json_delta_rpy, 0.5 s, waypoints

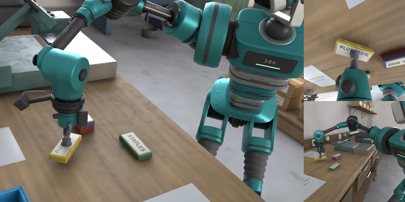R 502 -440 35, 0 0 -100, -81 -58 0, 0. Camera 1122 -187 538, -87 -11 -48, -20 97 14

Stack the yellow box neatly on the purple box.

{"arm": {"position": {"x": -93.0, "y": -13.8, "z": 32.6}, "rotation": {"roll": -0.1, "pitch": 0.2, "yaw": 27.0}}}
